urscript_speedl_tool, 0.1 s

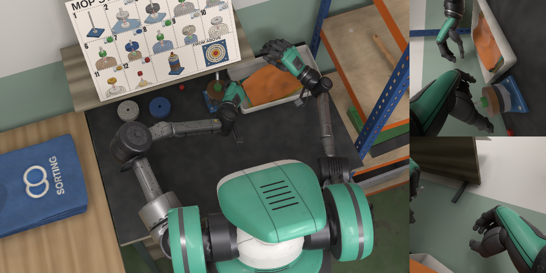R 146 1575 1011, -78 34 53, -24 -94 24, 20, tips 15 29 124, 21 64 125, 4 65 125, -12 64 122, -28 67 109. L 1 1606 882, -48 62 62, -79 1 -62, 68, tips 15 10 124, 15 -103 124, 6 -43 74, -10 -40 66, -22 -39 59. Base. Camera 1709, -4 91 41, 100 4 0

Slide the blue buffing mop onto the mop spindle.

speedl(in_tool([0.000, 0.000, 0.000, 0.00, 0.00, 0.00]), a=5) # right
rq_move(201) # right
set_thumb([0.000, 0.000, 0.000]) # right
set_index([0.000, 0.000, 0.000]) # right
set_middle([0.000, 0.000, 0.000]) # right
set_ring([0.000, 0.000, 0.000]) # right
set_little([0.000, 0.000, 0.000]) # right
speedl(in_tool([0.024, 0.025, -0.094, 0.00, 0.00, 0.00]), a=5) # left
rq_move(75) # left
set_thumb([0.000, 0.000, 0.000]) # left
set_index([0.000, 0.000, 0.000]) # left
set_middle([0.000, 0.000, 0.000]) # left
set_ring([0.000, 0.000, 0.000]) # left
set_little([0.000, 0.000, 0.000]) # left
set_base([0.000, 0.000, 0.00])
